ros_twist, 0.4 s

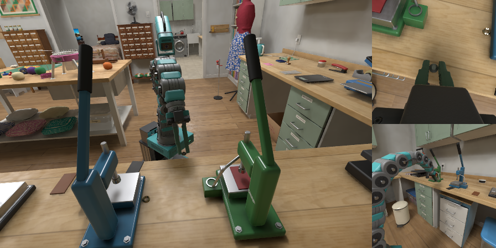R 569 -371 855, 51 -37 -77, -59 -81 0, 16. Camera 908 -711 1237, -59 63 -50, 75 66 -5

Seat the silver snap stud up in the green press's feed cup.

twist: {linear: {x: 0.155, y: -0.023, z: 0.045}, angular: {x: 0.00, y: 0.01, z: 0.05}}
gripper: {position: 0.000}
